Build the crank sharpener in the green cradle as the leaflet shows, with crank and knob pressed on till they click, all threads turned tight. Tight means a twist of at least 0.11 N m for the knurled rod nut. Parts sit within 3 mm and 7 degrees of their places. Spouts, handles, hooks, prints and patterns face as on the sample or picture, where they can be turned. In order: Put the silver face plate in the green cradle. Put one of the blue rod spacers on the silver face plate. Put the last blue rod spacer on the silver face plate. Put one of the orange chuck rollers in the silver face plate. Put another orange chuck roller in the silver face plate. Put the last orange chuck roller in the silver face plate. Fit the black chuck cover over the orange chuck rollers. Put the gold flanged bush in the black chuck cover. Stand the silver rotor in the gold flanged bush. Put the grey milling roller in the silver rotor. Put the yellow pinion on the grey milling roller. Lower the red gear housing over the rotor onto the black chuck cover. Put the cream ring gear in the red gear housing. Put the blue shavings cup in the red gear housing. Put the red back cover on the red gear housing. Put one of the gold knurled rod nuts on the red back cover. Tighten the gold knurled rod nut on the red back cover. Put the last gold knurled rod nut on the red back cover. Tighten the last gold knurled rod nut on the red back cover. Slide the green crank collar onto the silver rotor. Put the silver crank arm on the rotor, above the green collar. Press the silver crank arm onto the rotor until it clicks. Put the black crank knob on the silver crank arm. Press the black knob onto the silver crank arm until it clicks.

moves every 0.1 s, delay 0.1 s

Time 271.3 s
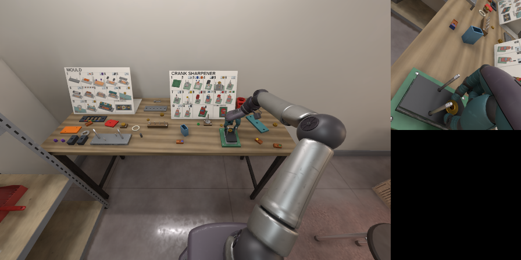C545 R548646396500600497401500510013t514527625i516564626m507545563r490543556l478542551e579568314 E500545

hold
Ri500503500
Rt500498500i500503500
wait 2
Rt501498500
hold
R500493500500501500500
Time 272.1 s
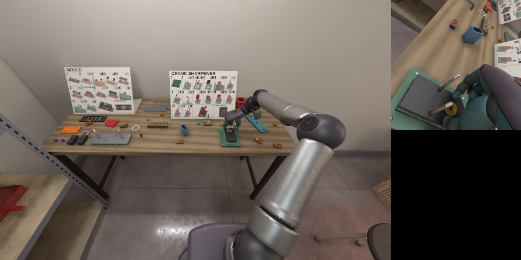C545 R548646396500600497401500510019t515523624i516570625m507545563r490543556l478542551e579568314 E500545

R500481500t501501500m499498511r500497510l501497509
R500464502500503500500t500506499i500495499m499498510r500497509l501497508
R501448504499505500500t500510498i500491498m500499504r500499504l501499503
R501437507499508500500t499500500i499501500m500501503r500500503l500500502
R501430510498511500500i499503501m500500502
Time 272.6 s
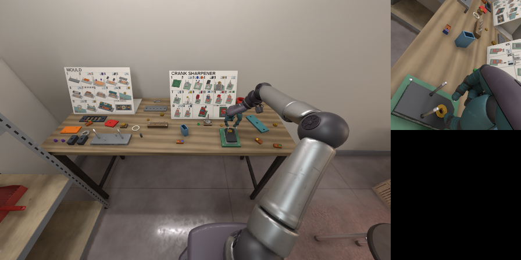C545 R549635397500600497401500514009t515530623i516564624m506543571r490541563l479539557e578565313 E500545

R501428512497514501500t500495501r500500502
R500429515496518501500m500500501r500500501
R499435516495521502500
R497445518495523502500
R495457518495524502500
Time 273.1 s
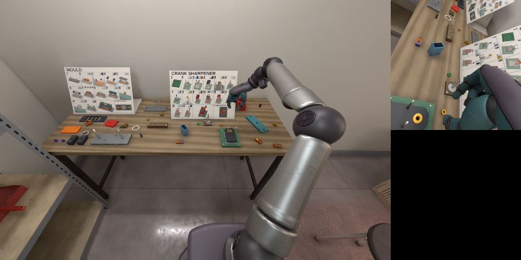C545 R549608402497600492406500535017t515525624i515569626m506543573r490540566l478539560e572560312 E500545

R493469518496524502500
R491479517496525503500m500500501
R490488516496525503500
R488495515496525503500
R486501514496525503500
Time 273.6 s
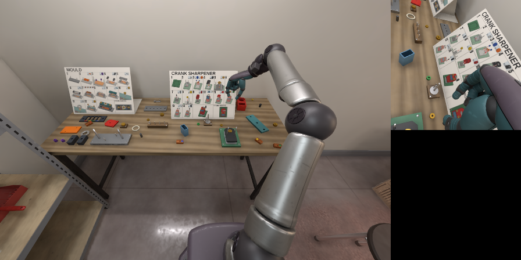C545 R545598409490599488423500564017t515525624i515569626m506543574r490540566l478539560e567559314 E500545

R485506513497525504500
R483510513497525504500
R482515512497525505500
R480518511498525505500
R480521510498525505500
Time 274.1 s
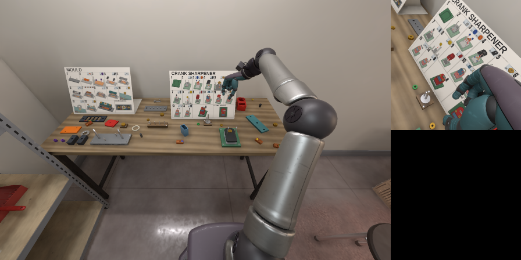C545 R539601415481597488448501586017t515525624i515569626m506543574r490540566l478539560e563555311 E500545

R479523509498525505500
R478526508498525505500
R477529506499525505500
R477533504500525505500
R478536503500525505500
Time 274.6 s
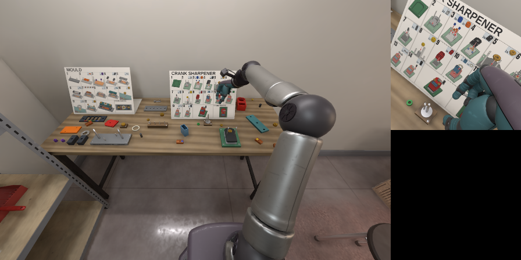C545 R530611419471595493480501598017t515525624i515569626m506543574r490540566l478539560e557551309 E500545

R479540501500524505500
R482543499500523505500
R487542497500520504500
R492537496501515503500
R497528497501510502500
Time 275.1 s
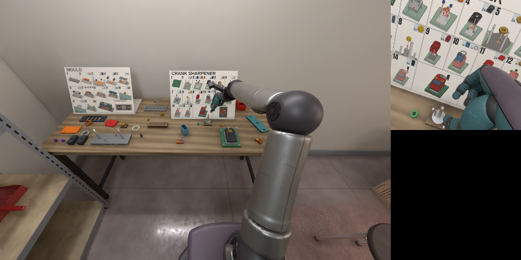C545 R522627420464593503511501599017t515525624i515569626m506543574r490540566l478539560e549548308 E500545

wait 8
R501499499
hold
hold
R494505504t500504500i500495500
R488511509
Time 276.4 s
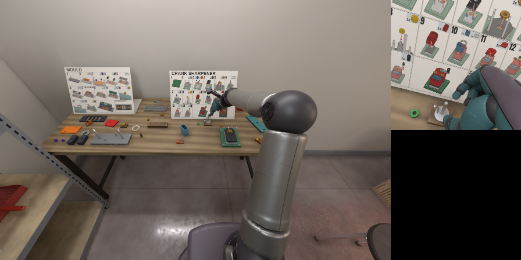C545 R522633420463593506517500599017t515525624i515569626m506543574r490540566l478539560e547548309 E500545

R487522510t500502500i500498500
R491529506t500504499i501495498m500500499r500500499l501500499
R496530502t500502500i500499500m500501500r501500500l501500500
R499526499t500503499i500495499m500500499r500500499
R500516499t501505499i501493499m500500497r500500497l500501498
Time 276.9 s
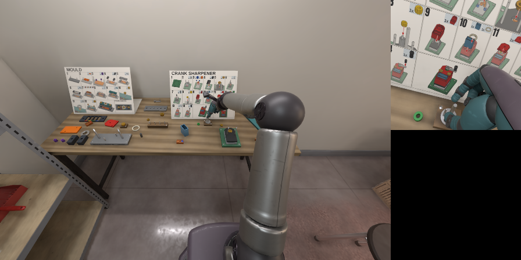C545 R519641423463593506517500599008t515530624i516563625m506543574r490540566l479539559e546552314 E500545

Rt500499500i500501500m500500501r500500501l500500501
Rt499498501l500500501
Rt499497501r500500502
R500500499
hold
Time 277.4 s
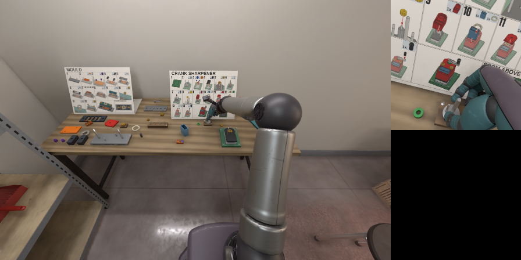C545 R518645423463593506517500599009t515530624i515564625m506544575r490540566l479539560e546554316 E500545

Rt500505500i500497500
hold
R500499500i500496500
Rt500504500i500496500
Rt500504500i500496500
Ri501496500
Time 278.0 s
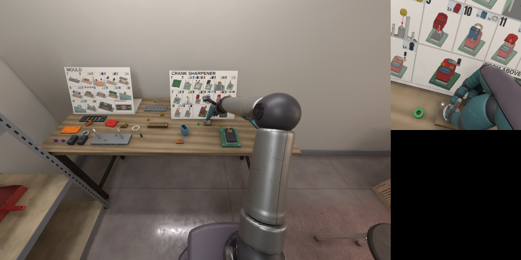C545 R518645423463593506517500599001t515535624i516559625m506544575r490540566l479539560e546554316 E500545

Rt500504500i501496500
Rt500504500i501496500
Rt500504500i500496500
Rt500500499i500498500
Rt500504498i500495498m500500498r500500499l500500499
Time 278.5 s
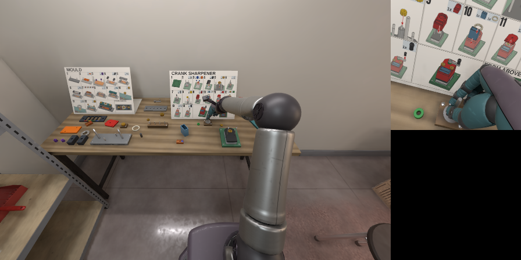C545 R518645423463593506517500599000t515540625i516555626m506544575r490540566l479539560e546554316 E500545

Rt501507497i501493497m500500497r500500497l501500497
Ri501495498m500500497
Ri501495498m500500497r500500497l501500497
Rt501505499i501497499m500500497r500500497l500500497
Rt500503499i500497499m500500497
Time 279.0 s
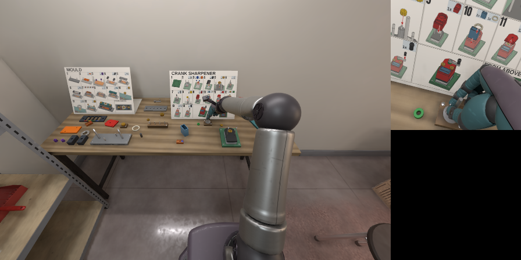C545 R518645423463593506517500599000t515540624i517553625m506544571r490540563l479539556e546554316 E500545

Rm500500497r500501498l500501499
hold
hold
hold
R501497499
R501487499
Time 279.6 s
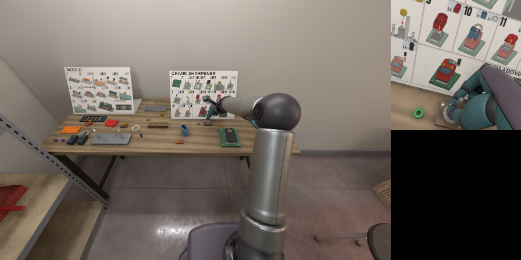C545 R518645423463593506517500599000t515540624i516554625m507544567r490541560l479540555e546554316 E500545

R502475497
R511465488500501499500
R522463477
R535468465499502499500
R545477456499502499500
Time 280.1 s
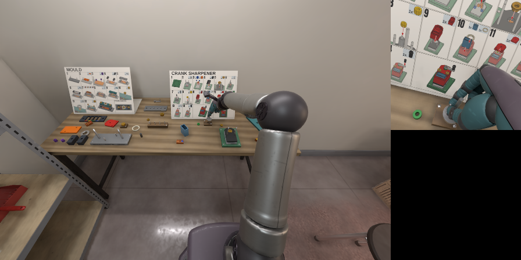C545 R521637420464593507518500598000t515540624i516554625m507544567r490541560l479540555e546549311 E500545

R551483452
R553487452499500498500
R552491456499498498500
R547498462499497498500e527492469
R534509473
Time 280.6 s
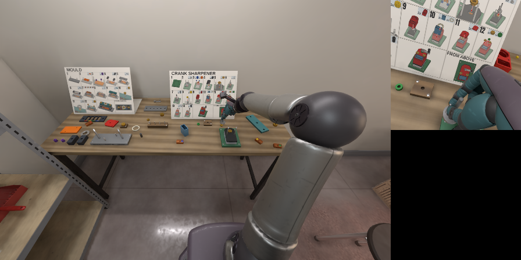C545 R539629403465594506519500598000t515540624i516554625m507544567r490541560l479540555e554540294 E500545

R521517484
R509515493
R503510497
hold
hold
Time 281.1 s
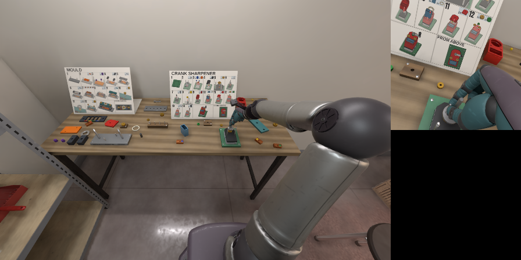C545 R548634396466594505517501599000t515540624i516554625m507544567r490541560l479540555e561541290 E500545

hold
hold
R500501498502500500500
R499502497503500500500
R499503497503500500500
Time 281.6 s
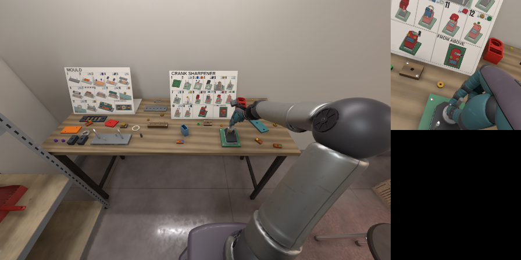C545 R548634396466594505517501599000t515540624i516554625m507544567r490541560l479540555e561541290 E500545

R499502498
R500503499
R500504499501500500500
R500505499
R500505499
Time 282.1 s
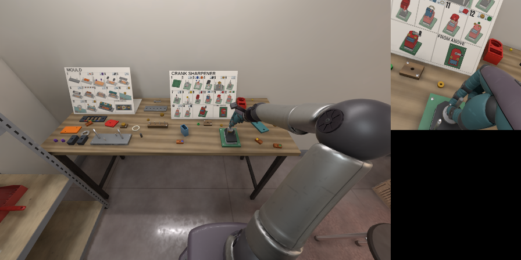C545 R548636396466594508517498599000t515540624i516554625m507544567r490541560l479540555e563541290 E500545

R500505499
R500504499
R500503499
hold
hold
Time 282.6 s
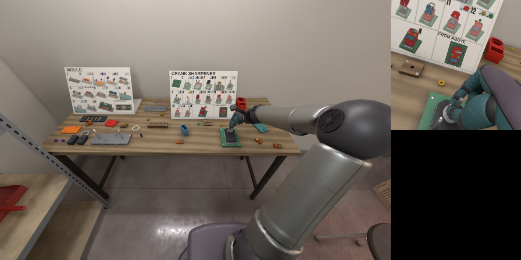C545 R548638396466594508517498599000t515540624i516554625m507544567r490541560l479540555e564542291 E500545

hold
Rt501502500m500500501
Rt500501500i500499500m500500501
Rt500499500i500501500m500500499
Rt500497500i500503500m500500499
